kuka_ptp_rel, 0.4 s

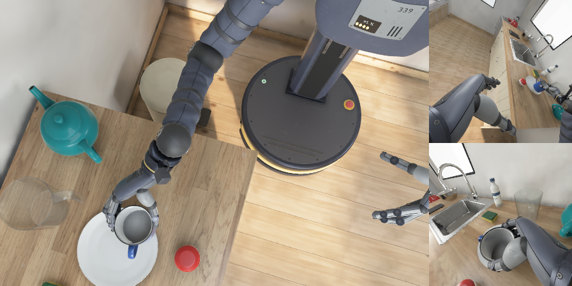R joints 26 26 -1 98 1 -70 89, 673 -398 1041, 72 26 -64, 34 -94 -1, 75, tips 15 3 125, 21 93 125, 4 93 125, -13 90 122, -27 90 109. L joints 40 39 -21 133 61 -81 99, 466 74 1179, 2 -88 -47, -95 -17 28, 96, tips 15 12 123, 21 -106 124, 4 -106 125, -13 -107 122, -28 -104 102. Torso joints 758. Camera 672 -219 1990, -23 -6 -97, -28 96 1

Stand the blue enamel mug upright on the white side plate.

R: PTP_REL {A1 7.62, A2 3.40, A3 -2.68, A4 -19.67, A5 11.52, A6 14.75, A7 -10.35}
R: GRIP(60.0)
L: PTP_REL {A1 -0.09, A2 0.08, A3 0.11, A4 0.07, A5 0.07, A6 0.04, A7 -0.02}
